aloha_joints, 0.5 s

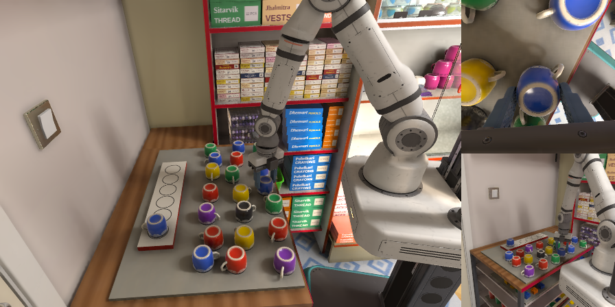R joints 6 30 135 0 14 44, 423 -39 862, 0 0 -100, -76 -65 0, 54. Torso joints 539. Base. Camera 366 706 1441, 20 -83 -53, -98 -21 -4
[0.107, 0.530, 2.359, -0.001, 0.251, 0.763, 0.49, 0.539, 0.000, 0.000, 0.000]

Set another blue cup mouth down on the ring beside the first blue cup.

[-0.004, 0.421, 2.179, -0.001, 0.540, 0.361, 0.40, 0.539, 0.000, 0.000, 0.000]
